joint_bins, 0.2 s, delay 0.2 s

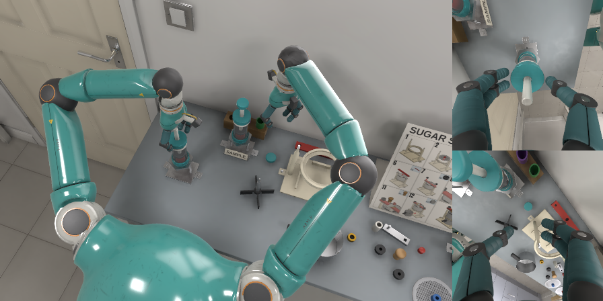R joints 153 57 -103 75 125 -96 88, 549 -143 1085, 0 1 -100, 75 -66 -1, 45, tips 0 -32 146, 12 30 147, -12 30 146. L joints 135 66 -68 111 -60 103 -108, 412 120 1051, 0 1 -100, -99 14 1, 60, tips 0 39 145, 12 -38 146, -12 -38 146. Torso joints 369. Base. Camera -115 -205 1977, 49 16 -86, 33 -94 1

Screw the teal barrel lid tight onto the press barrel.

128 128 128 128 128 128 128 90 128 128 128 128 128 128 128 128 128 137 129 117 127 131 122 212 121 128 128 128 128 128 128 128 128 128 127 128 128 128
